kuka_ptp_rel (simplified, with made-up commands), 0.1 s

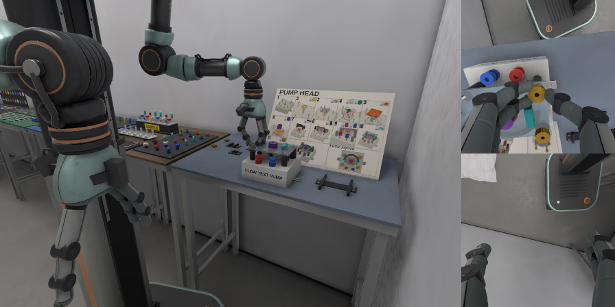R joints -44 19 125 13 -80 -79, 182 -290 137, 0 0 -100, 0 100 0, 126, tips 0 -75 146, 12 74 147, -12 74 147. L joints -21 5 111 5 -90 -25, 299 257 120, 0 0 -100, -89 46 0, 13, tips 0 16 144, 12 -14 146, -12 -14 146. Torso joints 945. Base. Camera 412 -512 374, -22 91 -35, 97 23 -2

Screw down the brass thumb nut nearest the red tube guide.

L: PTP_REL {A1 0.11, A2 0.07, A3 -0.10, A4 0.09, A5 -0.05, A6 -11.85}
L: GRIP(0.0)
